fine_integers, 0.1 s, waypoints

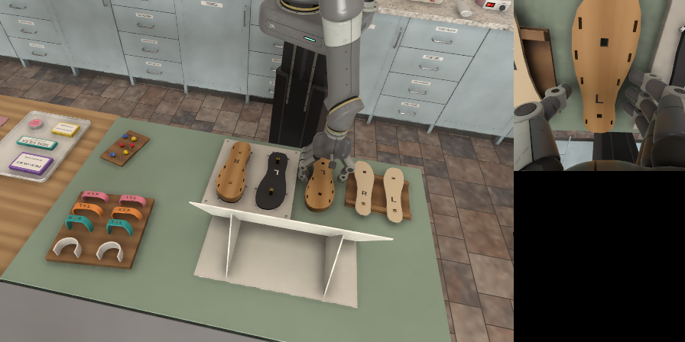R 294 273 32, 0 1 -100, 36 -93 -1, 90, tips 0 -58 176, 30 55 178, 0 55 178, -30 55 178. Base. Camera 1043 448 847, -58 -33 -75, -54 84 6
29433,27320,3187,-30816,-5789,17,9017,0,-5804,17591,3034,5532,17807,0,5542,17801,-3034,5533,17799,0,0,0

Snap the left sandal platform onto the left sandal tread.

29440,27338,2373,-30881,-5931,10,9069,0,-5818,17583,3034,5545,17882,0,5611,17800,-3034,5510,17799,-4,0,-1
